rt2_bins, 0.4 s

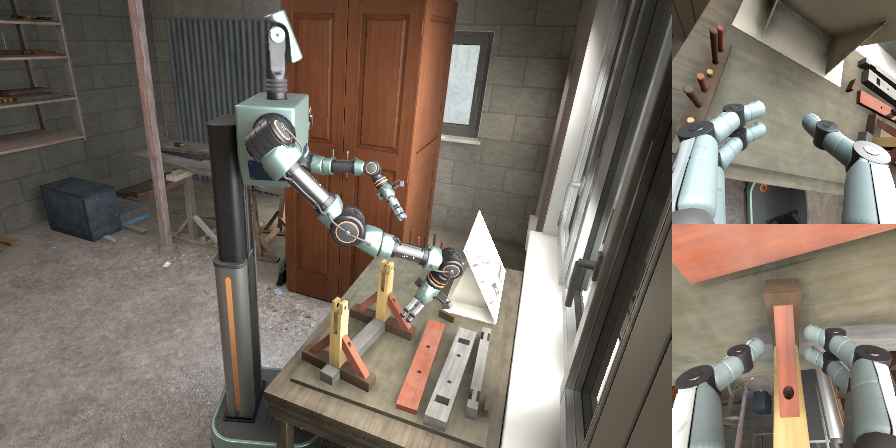R 507 -195 106, -39 20 -90, -49 -87 2, 38, tips 0 -28 145, 12 27 147, -12 27 146. L 502 313 229, 55 -41 -73, -12 -90 41, 35, tips 0 27 145, 12 -26 146, -12 -26 146. Base. Camera 329 -1371 915, -5 91 -40, 100 7 3

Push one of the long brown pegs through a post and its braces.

0 128 128 128 128 128 128 176 128 128 128 128 128 128 128 128 128 127 157 102 145 77 126 183 128 128 128 128 128 128 128 128 128 128 128 128
